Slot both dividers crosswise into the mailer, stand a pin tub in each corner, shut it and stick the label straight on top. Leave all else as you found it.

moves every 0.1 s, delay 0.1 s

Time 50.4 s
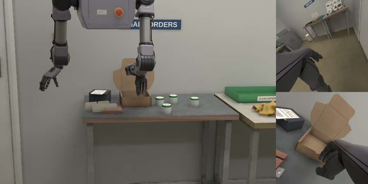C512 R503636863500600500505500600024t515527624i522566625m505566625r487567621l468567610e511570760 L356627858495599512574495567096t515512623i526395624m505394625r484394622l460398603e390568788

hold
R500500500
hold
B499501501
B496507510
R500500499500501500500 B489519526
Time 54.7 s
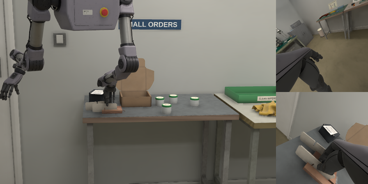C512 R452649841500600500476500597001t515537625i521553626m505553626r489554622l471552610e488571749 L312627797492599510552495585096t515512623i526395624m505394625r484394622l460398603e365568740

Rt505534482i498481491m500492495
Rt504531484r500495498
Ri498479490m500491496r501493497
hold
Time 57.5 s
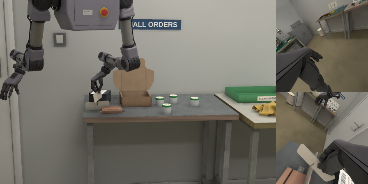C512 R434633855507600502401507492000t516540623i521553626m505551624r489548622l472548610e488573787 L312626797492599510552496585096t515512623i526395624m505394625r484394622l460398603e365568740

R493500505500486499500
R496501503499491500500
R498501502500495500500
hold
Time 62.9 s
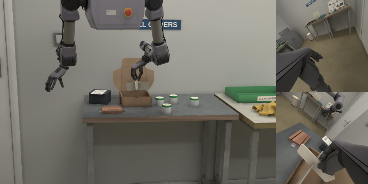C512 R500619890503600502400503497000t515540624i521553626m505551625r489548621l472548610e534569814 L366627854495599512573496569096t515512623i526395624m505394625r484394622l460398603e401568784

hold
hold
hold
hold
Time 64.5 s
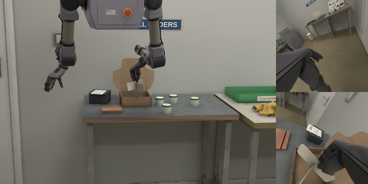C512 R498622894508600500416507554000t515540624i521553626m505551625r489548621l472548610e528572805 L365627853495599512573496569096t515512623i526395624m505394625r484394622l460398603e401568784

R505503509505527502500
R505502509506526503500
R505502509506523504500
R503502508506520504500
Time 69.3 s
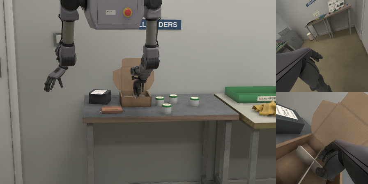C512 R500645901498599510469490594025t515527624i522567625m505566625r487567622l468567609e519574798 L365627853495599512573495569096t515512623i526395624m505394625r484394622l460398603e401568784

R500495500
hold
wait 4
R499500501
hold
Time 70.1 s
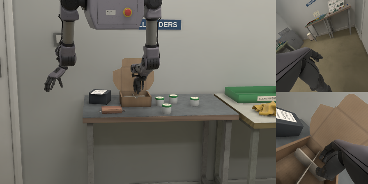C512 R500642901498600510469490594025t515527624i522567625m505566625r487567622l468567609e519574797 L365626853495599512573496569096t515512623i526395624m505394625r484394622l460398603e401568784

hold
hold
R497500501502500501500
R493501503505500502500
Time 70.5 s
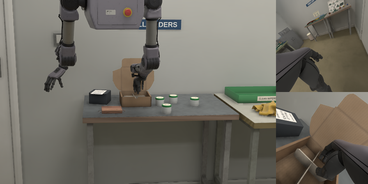C512 R500642902498599510469490594025t515527624i522567625m505566625r487567622l468567609e519574797 L365627853495599512573495569096t515512623i526395624m505394625r484394622l460398603e401568784

R489502506507500503500
R487503507509500504500
R490505506507500503500
R495508502
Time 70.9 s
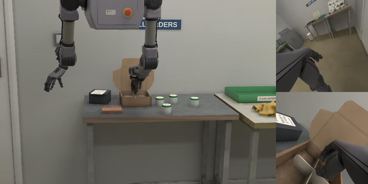C512 R494643905493597522469477592025t515527624i522567625m505566625r487567622l468567609e516574797 L365627853495599512573496569096t515512623i526395624m505394625r484394622l460398603e401568784

R499507502502500500500
R500506501501500500500
R500504500
R500503500t500500501
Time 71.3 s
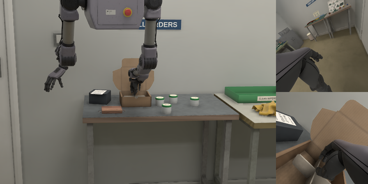C512 R494645905493597523469476592024t515528624i522567625m505566625r487567622l468567609e515574798 L365626853495599512573495569096t515512623i526395624m505394625r484394622l460398603e401568784

hold
Rt500499501
hold
R500505499
R500507499
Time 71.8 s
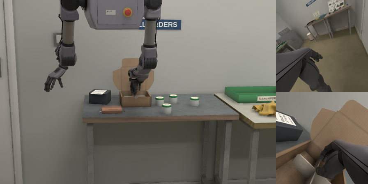C512 R494645906493597523469476592024t515528624i522567625m505566625r487567622l468567609e515574799 L365627853495599512573495569096t515512623i526395624m505394625r484394622l460398603e401568784

R500508499t500498501
R500510499
hold
hold
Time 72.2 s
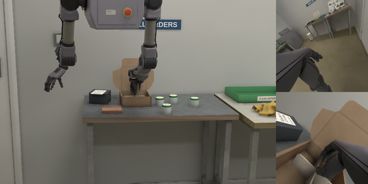C512 R494645906493597523470476592023t515529624i522567625m505566625r487567622l468567609e515574799 L365627853495599512573495569096t515512623i526395624m505394625r484394622l460398603e401568784

Rt500496501
hold
R500509498t500492501i500502500m500502500r500502500l499503500
R500504497t500488501i501505500m500506500r499506500l499506500
R500496497t500483501i501509500m500509500r499509500l498509500
R501485498t500478500i501511500m500511500r499511500l498510500
R503476499500500500500t500483499i501511500m500511500r499511500l498509500
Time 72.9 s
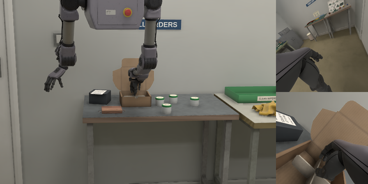C512 R494645905493597522469477592036t515521625i523571625m505571625r487572622l467573610e515574798 L365627853495599512573495569096t515512623i526395624m505394625r484394622l460398603e401569784

R512478496499501496500t500491499i501511500m500511500r499511500l498508500
R523485491498502492500t500495500i501511500m500511500r499511500l498510499
R537490489497505489500t500494500i501511500m500512500r499511500l498511498
R546493489497508487500t500494500i501509500m500510500r499509500l498509498
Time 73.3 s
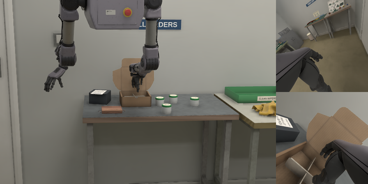C512 R500636903499598521470480593066t515505624i524585625m505585625r486586622l464584610e519575793 L365626853495599512573495569096t515512623i526395624m505394625r484394622l460398603e401568784

R552493489497510486500
R551494490498512487500l499503499
R547495490500513489500r500501500l500501500
R540496489500513490500
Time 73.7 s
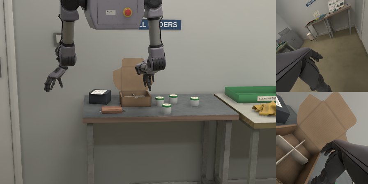C512 R522633898521597516481488597080t515499624i525594625m505595625r485594622l462594607e528574789 L365626853495599512573495569096t515512623i526395624m505394625r484394622l460398603e401568784

R533499488500512491500
R524501490500510494500
R517502491499508496500
R512503492499505496500
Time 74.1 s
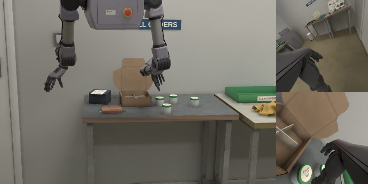C512 R537632894534593511497489599081t515499624i525594625m505595625r485595622l462593608e534573786 L365626853495599512573495569096t515512623i526395624m505394625r484394622l460398603e401568784

R505502495500502498500
hold
hold
hold
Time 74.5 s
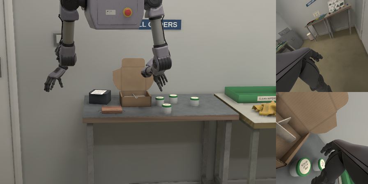C512 R541632891538592509501490599081t515499624i525594625m505595625r485595622l462593608e535573784 L365626853495599512573496569096t515512623i526395624m505394625r484394622l460398603e401568784

Rt500499500i500501500m500499500
Rt500497501i500504501m500488499r501493500l500499500
Rt500493500i501507500m500461482r503467491l504481503
Rt501491499i501508499m500454464r504448468l509454491
Rt501492499i501506499m500463457r503455451l511446465
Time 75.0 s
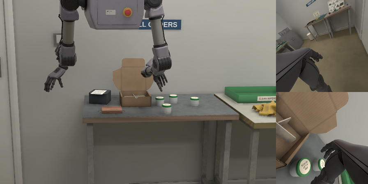C512 R541632891538592509501490599076t515494624i525600625m505569617r487574618l465582611e535573785 L365626853495599512573496569096t515512623i526395624m505394625r484394622l460398603e401568784

Rt500495499m500484469r501479456l506466453
Rr500495474l502489463
Rm500499493
Rm500500495r500499496l500500495
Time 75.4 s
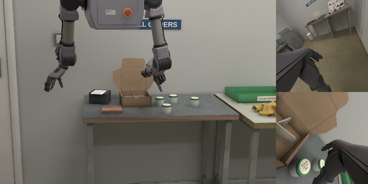C512 R541632891538592509501490599072t515488623i526605625m505543578r489540569l473537564e535573785 L365626853495599512573495569096t515512623i526395624m505394625r484394622l460398603e401568784

R500503500t500504501i499493501l500501496
R500508500t500507501i499490501
R499516500t500510501i499493500
R499524501i500495500
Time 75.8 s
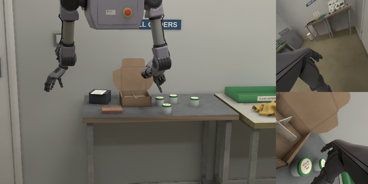C512 R541635891538592509501490599062t515493624i525596626m505543574r489540566l473537560e535573785 L365627853495599512573496569096t515512623i526395624m505394625r484394622l460398603e401568784

R499527501t500506500i500496500
R500526500t500504501i500494501
R500521500t500516501i499483500m500500498r500501498l500500498
R500516499t500501500i500499500m500500501r500501500l500499500
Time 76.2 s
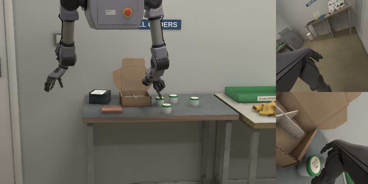C512 R540646891538592508501490600052t515500625i524591626m505543574r489540566l473538560e532574788 L365626853495599512573496569096t515512623i526395624m505394625r484394622l460398603e401568784

R500510499m500500501r500500501l500500501
R500505500i501509500l500500501
hold
Rt500499500
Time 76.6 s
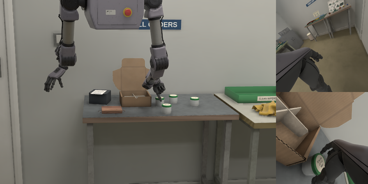C512 R540650891538592509501490599051t515501624i525591626m505543574r489540566l473537560e531574790 L365627853495599512573496569096t515512623i526395624m505394625r484394622l460398603e401568784

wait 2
Rt500501500
Rt500504500i500497500
hold
Rt500504500i500497500
Rt500504500i500496500
Rt500504500
Rt500504500i500497500
Rt500503500i500496500
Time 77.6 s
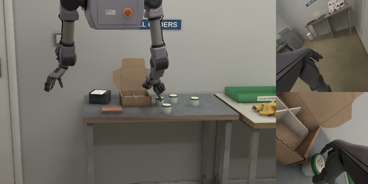C512 R540650891538592509501490599043t515507624i524586626m505543574r489540566l473537560e531574790 L365627853495599512573496569096t515512623i526395624m505394625r484394622l460398603e401568784

Rt500499500i500496500
Rt500498500i500496500
Ri500496500
Ri500495500
Rt500502500i500498500r500500499
Rt500508500i499493499m500500498r500500498l500500498
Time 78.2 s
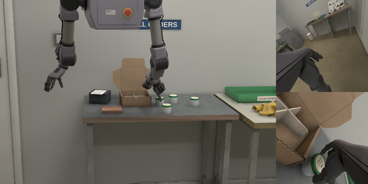C512 R540650891538592509501490599041t515506624i524581626m505543574r489540566l473537560e531574790 L365626853495599512573495569096t515512623i526395624m505394625r484394622l460398603e401568784

Rt500514499i499488498m500500497r500500497
Rt501514499i499487498m500500497r500500497l500500497
Rt501515499i499485498m500500497r500500497
Rt502515499m500500497r500500497l500500498
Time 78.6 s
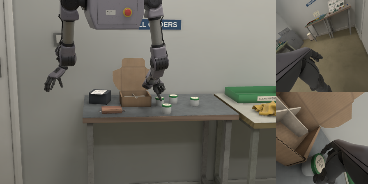C512 R540650891538592509501490599038t514508624i523580626m505543572r489540564l473537558e531574790 L365626853495599512573496569096t515512623i526395624m505394625r484394622l460398603e401568784

R500498500m500500497r500500497l500500498
R500493500m500500497r500500497l500500498
R500485502
R498472505501498500500m500500497r500501497l500501498
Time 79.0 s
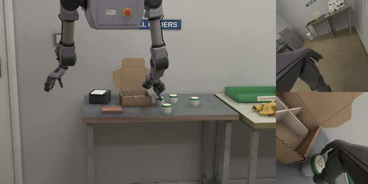C512 R540649891538592508501490600038t515509624i523580626m505543568r489540560l473537555e532574789 L365627853495599512573496569096t515512623i526395624m505394625r484394622l460398603e401568784

R496461508502495499500
R492455510504488497500m500500497l500501498
R487456513506481495500r500501499l500501498
R484466511505480493500
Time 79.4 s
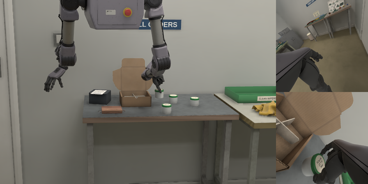C512 R538633894538591516492487599038t515509624i523579626m505543565r488541557l473538553e534573785 L365626853495599512573495569096t515512623i526395624m505394625r484394622l460398603e401568784

R484476509504482493500m500501498r500501499l500501499
R485486506503485494500
R485493505502488494500
R476499507500487494500
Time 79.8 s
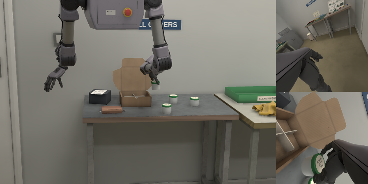C512 R532622899540586532464483592039t515509624i523579626m505544563r488542556l472539551e535573783 L365627853495599512573496569096t515512623i526395624m505394625r484394622l460398603e401568784

R465504510498485495500
R457509511495485498500
R451512512493486501500
R446510513493488504500
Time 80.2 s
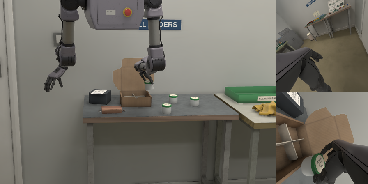C512 R518624903539584538444489582039t515509624i523579626m505544563r488542556l472540551e525575787 L365627853495599512573496569096t515512623i526395624m505394625r484394622l460398603e401568784

R446506512493489506500
R452501510494490507500
R458498509496491507500
R470498506497493505500
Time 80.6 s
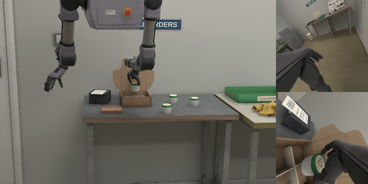C512 R494628908526590535431492572039t515509624i523580626m505544563r488542556l472540551e511574796 L365626853495599512573496569096t515512623i526395624m505394625r484394622l460398603e401568784

R482498503498496503500
R492498501
hold
hold
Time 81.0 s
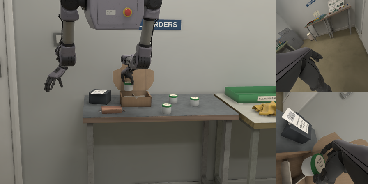C512 R484627909519592534427490568039t515509624i523580626m505544563r488542556l472540551e506573800 L365627853495599512573496569096t515512623i526395624m505394625r484394622l460398603e401568784

hold
hold
R500504500
R500511500
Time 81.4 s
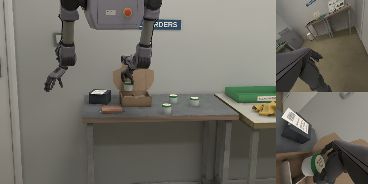C512 R484627909519592534427490568039t515509624i523580626m505544563r488542556l472540551e506573800 L365627853495599512573496569096t515512623i526395624m505394625r484394622l460398603e401568784

R500519500
R500525500
R500528500500499500500
R500527500
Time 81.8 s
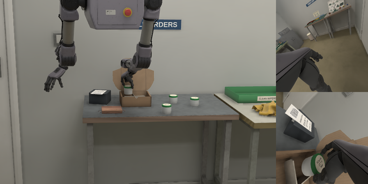C512 R484635909519592533427490568039t515509624i523580626m505544563r488542556l472540551e506573801 L365627853495599512573496569096t515512623i526395624m505394625r484394622l460398603e401568784

R500522500
R500519499
R500514500
R500510500
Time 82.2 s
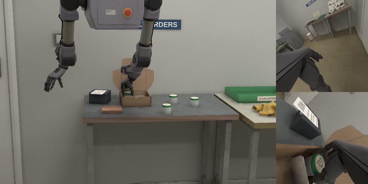C512 R484646909519592534427490567039t515509624i523580626m505544563r488542556l472540551e506572805 L365627853495599512573496569096t515512623i526395624m505394625r484394622l460398603e401568784

R500505500
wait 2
R499500500t502511500i499489499r500501500l500501500
Rt501504500i500496500r500501500l500501500
R500500500t500499500i500501500r500499500l500499500
R500500500r500499500l500499500
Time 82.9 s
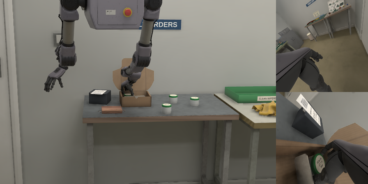C512 R484649909519592534427490567039t515508624i523580626m505544563r488543556l472540551e506572807 L365627853495599512573495569096t515512623i526395624m505394625r484394622l460398603e401568784

Ri500501500
Rt500499500i500501500
R500499500t500498500i500502500
R500494500i500502500
R500486500
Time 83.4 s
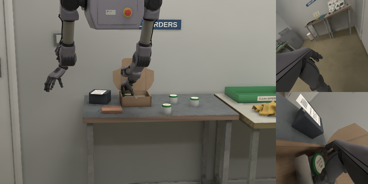C512 R484649909519592534427490567043t515505624i524582626m505544563r488542556l472539551e506572806 L365627853495599512573496569096t515512623i526395624m505394625r484394622l460398603e401568784

R500476500t500501500i500503500m500499505r500499504l500499503
R502471498m500499506r500499505l500499505
R511476490499495501500t500502500m500501507r500500507l501498505
R522488481498489502500m500500506r500499506l500499505
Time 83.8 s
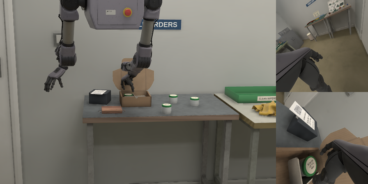C512 R486637908517593534425490565044t515506624i524585626m505544568r489541561l473538556e509573800 L365626853495599512573496569096t515512623i526395624m505394625r484394622l460398603e401568784

R534495472499483500500m500500505
R540498467501478499500m500499504r500499503
R539499464502474498500l500500501
R536499463502473496500l500500501
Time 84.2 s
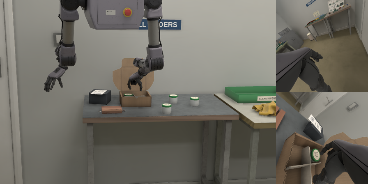C512 R499635896509592538410491544043t515507624i524585626m505543573r489540565l473537559e525574793 L365627853495599512573495569096t515512623i526395624m505394625r484394622l460398603e401568784

R532499463502472496500
R531500462501472497500
R530500462500472497500
R530500461500471497500
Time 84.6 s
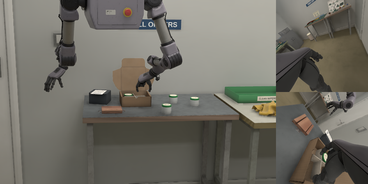C512 R513635880498591542400496503043t515507624i524585626m505543574r489540566l473537559e550569786 L365627853495599512573495569096t515512623i526395624m505394625r484394622l460398603e401568784

R531500461499471497500
R533500461498472498500
R536500461497472499500
R538499463497473500500
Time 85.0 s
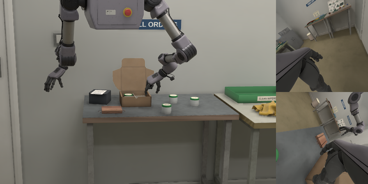C512 R525635862484591537408500461043t515507624i524586626m505543574r489540566l473537559e569558785 L365627853495599512573495569096t515512623i526395624m505394625r484394622l460398603e401568784

R537498467496477502500
R535498473495480502500
R531497479496484502500
R526497485497489503500
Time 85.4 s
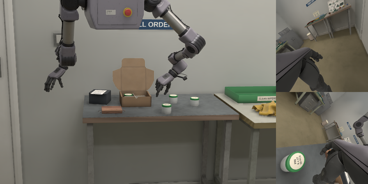C512 R540633848471592525426495433043t515507624i524585626m505543574r489540566l473537559e581547788 L365627853495599512573495569096t515512623i526395624m505394625r484394622l460398603e401568784

R521498488497492502500
R515498492497494502500
R508499496
R503500499500499500500
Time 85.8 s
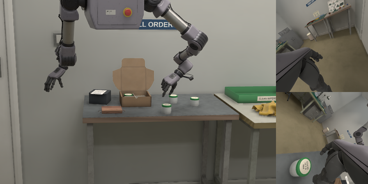C512 R548632843466592518434490425043t515507624i524585626m505543574r489540566l473537559e585543790 L365627853495599512573495569096t515512623i526395624m505394625r484394622l460398603e401568784

hold
R500500500
Rt500497500i500503500
R500505500t500495500i500506500
R500512500
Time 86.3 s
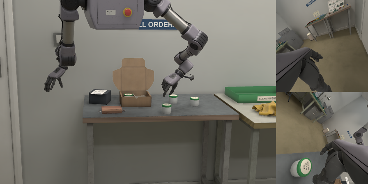C512 R548632843466592518435491425044t515506624i524586626m505543574r489540566l473537559e585542790 L365627853495599512573496569096t515512623i526395624m505394625r484394622l460398603e401568784

R499521500
R499527500
R499527500
R500523500
